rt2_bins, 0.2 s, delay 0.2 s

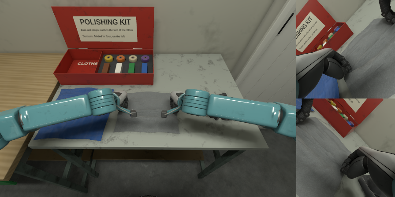R 490 -111 835, 0 0 -100, 100 6 0, 0, tips 16 43 122, 19 58 124, 4 57 124. L 493 107 834, 0 1 -100, -100 7 0, 0, tips 14 -51 119, 24 -50 123, 4 -56 124. Base. Head 0 52. Camera 145 0 1353, 62 0 -78, 0 -100 0

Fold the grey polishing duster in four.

0 128 128 134 128 128 128 255 128 128 128 128 128 128 128 127 128 128 128 135 128 128 128 255 128 127 129 128 128 128 128 128 128 128 128 128 128 128
